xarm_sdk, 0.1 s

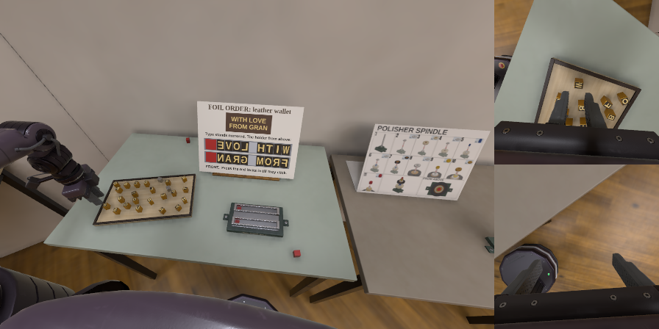R 223 -639 87, 0 0 -100, -39 -92 0, 110. L 358 601 86, 0 -1 -100, 85 52 -1, 24. Base. Head 11 49. Camera 130 17 656, 65 13 -75, 20 -98 0
right.set_servo_cartesian([223.1, -638.7, 86.5, -179.8, -0.2, -22.8])
right.set_gripper_position(850)
left.set_servo_cartesian([357.7, 601.1, 86.1, -179.7, 0.2, 121.5])
left.set_gripper_position(184)
base.move(0.0, 0.0, 0.0)
head.move(11.4, 48.7)

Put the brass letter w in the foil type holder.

right.set_servo_cartesian([222.9, -639.0, 86.4, -179.8, -0.2, -22.8])
left.set_servo_cartesian([354.8, 611.2, 80.1, -179.8, 0.0, 119.9])
head.move(11.2, 48.7)
